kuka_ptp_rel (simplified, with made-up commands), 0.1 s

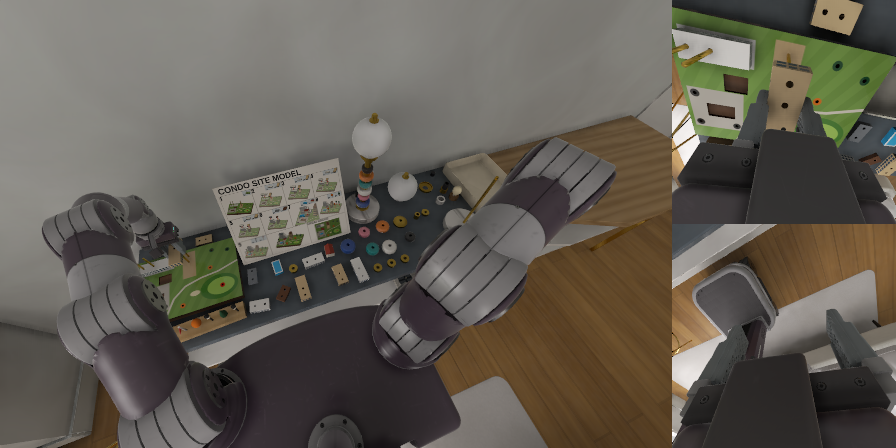R joints 69 8 54 118 -16 -1 -39, 139 -389 139, 1 -1 -100, -26 -97 1, 94. L joints 17 62 12 61 -1 44 -16, 557 339 124, 0 1 -100, 0 -100 -1, 35. Torso joints 771. Base. Camera 9 -24 874, 52 -19 -83, -34 -94 0

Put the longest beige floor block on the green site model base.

L: PTP_REL {A1 0.01, A2 0.29, A3 0.03, A4 -0.17, A5 0.00, A6 -0.14, A7 -0.01}
L: GRIP(0.0)
